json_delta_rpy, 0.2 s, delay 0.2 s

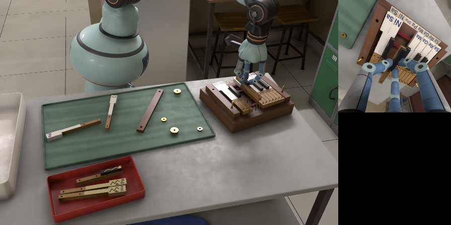R 427 -348 131, -5 4 -100, 88 47 -2, 15, tips 0 -13 148, 14 9 147, -13 9 147. Base. Camera 192 -1398 818, -2 78 -63, 100 4 1

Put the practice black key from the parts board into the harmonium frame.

{"arm": {"position": {"x": 0.2, "y": 0.0, "z": -7.1}, "rotation": {"roll": 0.1, "pitch": -0.5, "yaw": 0.0}, "grip": 0.00}}
